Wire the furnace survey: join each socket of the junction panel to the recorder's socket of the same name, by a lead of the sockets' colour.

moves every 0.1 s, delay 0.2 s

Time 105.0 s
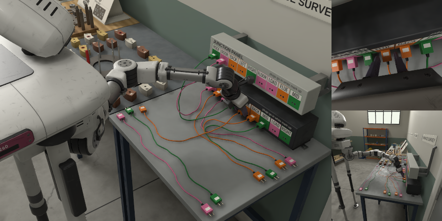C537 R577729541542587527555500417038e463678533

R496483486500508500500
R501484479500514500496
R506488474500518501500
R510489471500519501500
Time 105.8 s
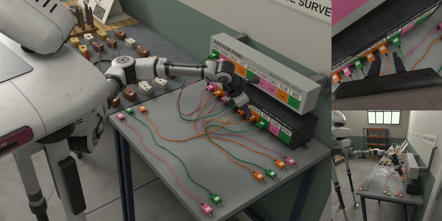C537 R581719523549587509518500402034e463675533

R512496470500520500500e512498497
R513496471500519500500e514501496
R513497470499519500500e515504495
R513497470500520500500
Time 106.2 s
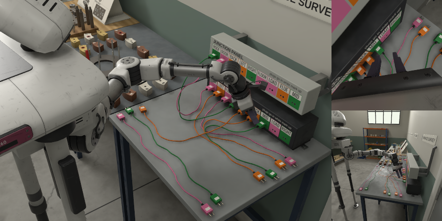C537 R585717510549587495489500401034e468675531

R513497470500520500500
R513498471500520500500
R512501471500519500500
R512503471500519500500
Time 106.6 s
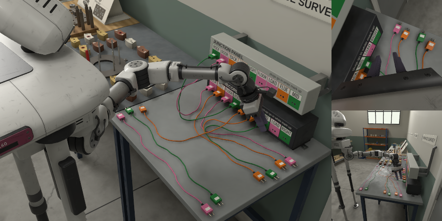C537 R590716499546587482464500407034e474677529

R513506472500520500500e521504488
R513510473500520500500
R512514475500520500500
R510517477500519500500
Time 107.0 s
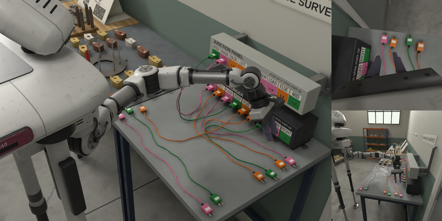C537 R596718486538587468436500423034e486680522

R508520481500519500500
R507521484500518500500
R504518490500513499500
R501512496500508499500
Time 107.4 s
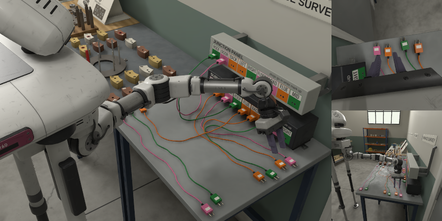C537 R599725478529587459419500442034e492684517

R500505500
R501501499500501500500
hold
R500500500
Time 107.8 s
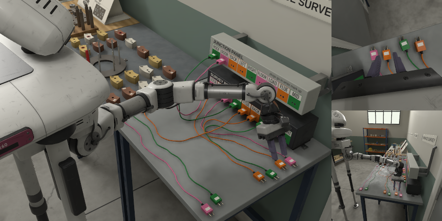C537 R600729476525586456413500450034e496687514

hold
hold
hold
R501507499e502499499
R502514497501501500500
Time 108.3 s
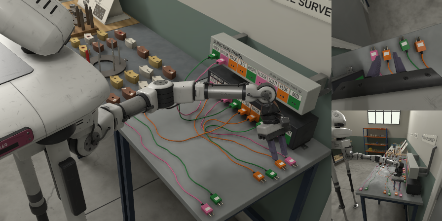C537 R600729476525586456413500450034e496687514

R502518497
R501517499
R500510500
hold
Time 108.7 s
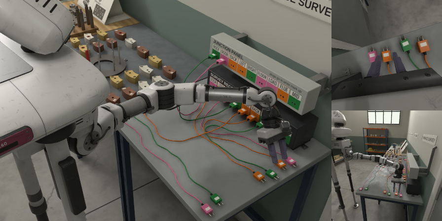C537 R600735475525587457413501451034e496689513

hold
R500500501500500500466
hold
hold
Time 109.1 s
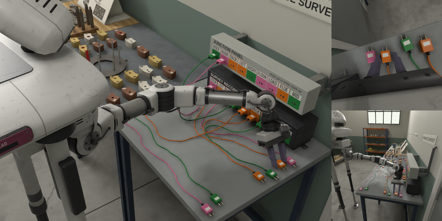C537 R600737475525587457413501451034e496690513

hold
hold
hold
hold
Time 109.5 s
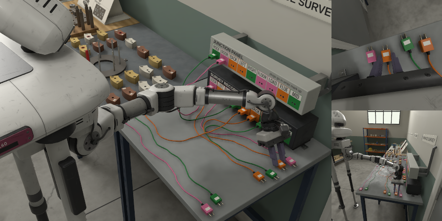C537 R600737475525587457413501451024e496690513

hold
R500493500
R499485500500499500500
R495476504500494500500
R489470509500488500500e482484517
R483469515499484500500e475481522
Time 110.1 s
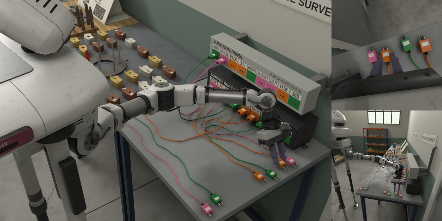C537 R600734475525587457413501451024e496689513

R479471519499482500500e469485523
R477473523499482500500e469488521
R476475524500482501500e468485519
R476477526500481501500
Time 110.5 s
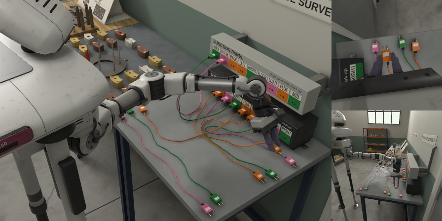C537 R594721481534587463426501433024e486682522

R476479527500481500500
R477479529499482500500
R477481530499482500500e469485511
R478482533500481500500
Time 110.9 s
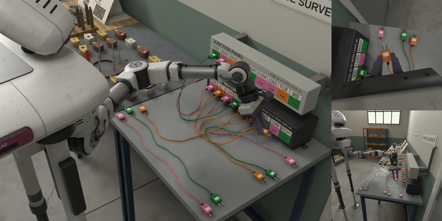C537 R584711492543587474447500415024e473676530

R479484534500481500500
R481485536500481501500
R481487537500481501500e478487504
R482487538500482500500e478485503
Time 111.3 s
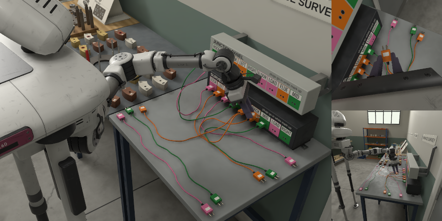C537 R575703506548586486472500404024e460671534

R482487538500482500500
R482488538500481500500
R483488539500481500500
R483488539500481500500e485488500
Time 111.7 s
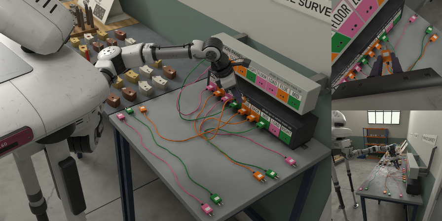C537 R567698522550587499499500400024e451666536

R483488539500481500500e487486499
R484489540501481500500e489489499
R486490540500482500500e494491499
R489492539500482500500e496489498
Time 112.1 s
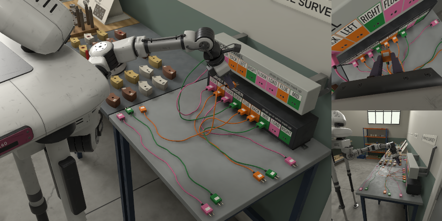C537 R560693539548587513528499404024e444661536

R493494536500484500500
R501496526501489500500
R508499516
R507500507
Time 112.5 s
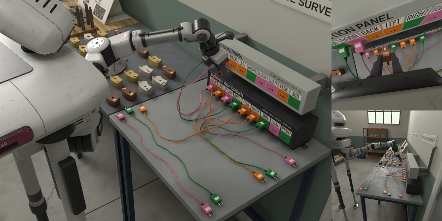C537 R556689555543587525551499414024e443657535

R503500502500500500500
hold
hold
hold
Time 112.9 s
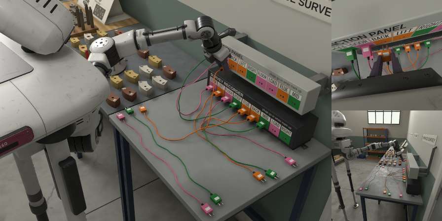C537 R558689560542587527555500417024e446657535

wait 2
R502501501499500501500
R504501503
R506501504
R507500505
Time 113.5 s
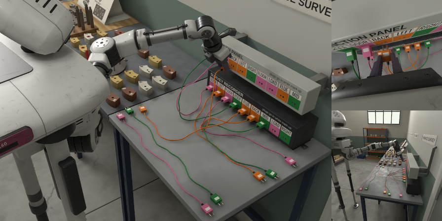C537 R559689560541587526555500416024e446657535

R508500506
R509501507
R509502506501500499500
R509502506
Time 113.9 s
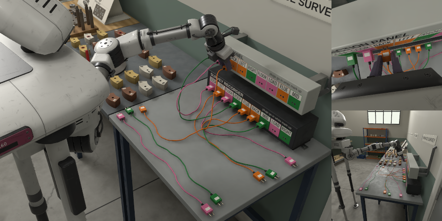C537 R562689563541587527555500417024e451658534

R509503506
R508503505
R508503505501500498500
R507503505
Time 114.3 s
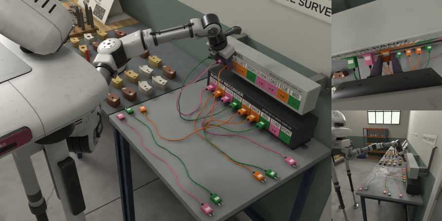C537 R563689563540588527555500417024e453658534

R503502502501500499500
R499501500e495495500
R499501499500500500500e497497500
Re499500500
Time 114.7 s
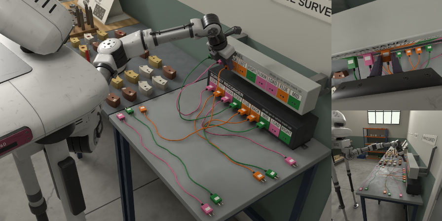C537 R563689563540588527555500417024e453658534

hold
hold
R499501499499500500514
hold
hold
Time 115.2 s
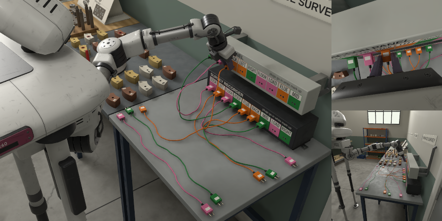C537 R563689563541587527555500417024e452657534

hold
hold
hold
hold
hold
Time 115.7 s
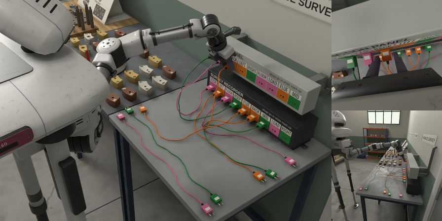C537 R563690563541588526555499417038e452657534

R497493497
R495487492500502500511
R501490477501508500500
R511497462500514500515e502500500
R519506452500517500500e507504500
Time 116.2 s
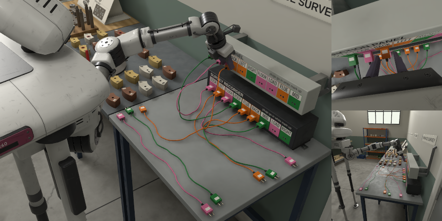C537 R562686561541587526553500415038e451656534

R523512450500519500500e512509500
R524515450500520500500e517510499
R525516450500520500500e519511498
R525517451500520500500e522512497
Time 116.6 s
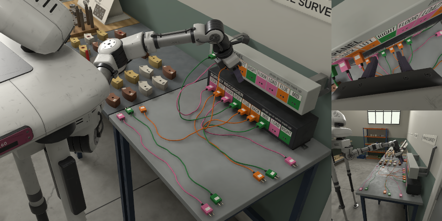C537 R569689540546587514530500405053e453658534

R526518451500520500500e524513496
R526518452499520499500e525514495
R525519452499520499500e525515494
R525520453500520500500e529515491
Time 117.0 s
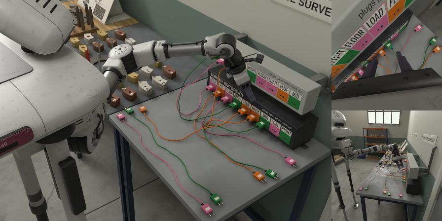C537 R581697517549587498497500400053e465664532

R526521453500520500500e531515489
R527523455500519499500e533516487
R527525458500519499500e533516485
R527529461500520500500
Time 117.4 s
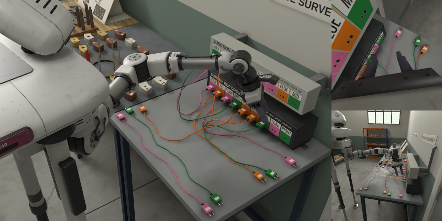C537 R592706497547587484468500405053e478671527

R527533465500520500500
R526536470500519499500
R522536477500517499500
R514529485500513500500
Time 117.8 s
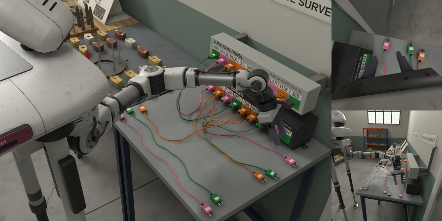C537 R603720481540587471442500418053e491680518

R507520493500508500500
R503510498
R501503500500501499500
Re499497502
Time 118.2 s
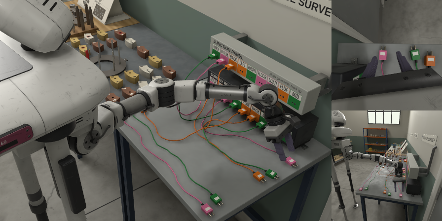C537 R607729477536587466432499427053e497685513

hold
hold
hold
hold
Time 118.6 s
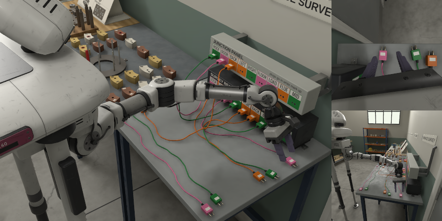C537 R607729477537586466432500427053e497685514

hold
R502503500
R504507500
R506513500
R506516500
R504515499
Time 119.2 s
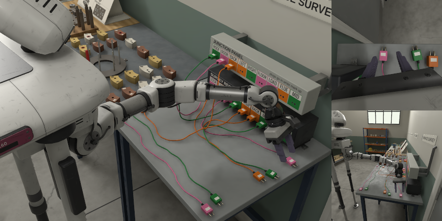C537 R608730477537586466432500427053e497686513

R501510500501499500500
R500505500
hold
hold
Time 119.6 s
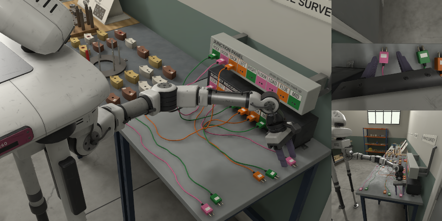C537 R609736477537587466432500427053e498688511

R500500500500500500460
R500500500500500500460
R500500500500500500460
R500500500499500500460
R500500500499500500465
